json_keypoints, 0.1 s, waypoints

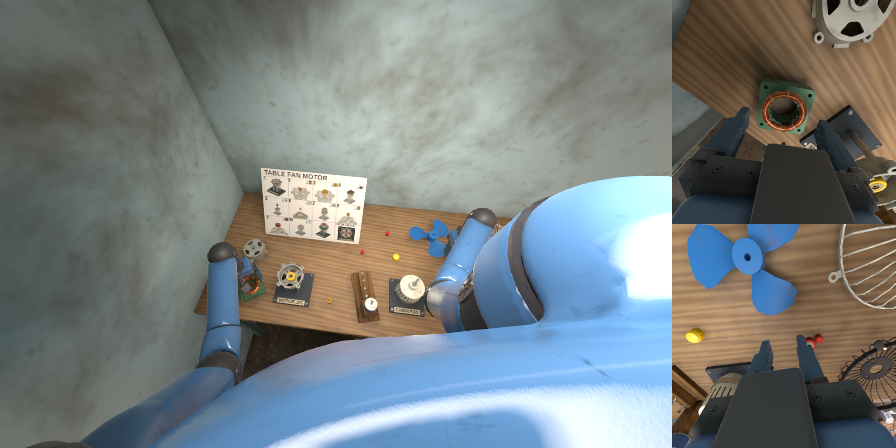R 324 -589 909, 0 0 -100, -42 -91 0, 36. L 497 180 885, -1 0 -100, 11 -99 0, 94. Base. Camera 95 -24 1757, 50 -19 -84, -35 -94 0
{"right": {"points": [324.4, -589.3, 1028.7, 336.0, -564.0, 908.7, 312.4, -614.5, 908.7]}, "left": {"points": [497.4, 179.4, 1004.8, 503.1, 122.9, 884.7, 490.5, 236.2, 884.9]}, "base": [0.0, 0.0, 0.000]}

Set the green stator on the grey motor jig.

{"right": {"points": [324.7, -588.2, 1028.0, 336.2, -563.7, 907.9, 312.9, -614.3, 908.2]}, "left": {"points": [495.6, 178.7, 989.3, 502.1, 122.3, 869.2, 488.3, 235.4, 869.4]}, "base": [-0.1, 0.0, 0.001]}
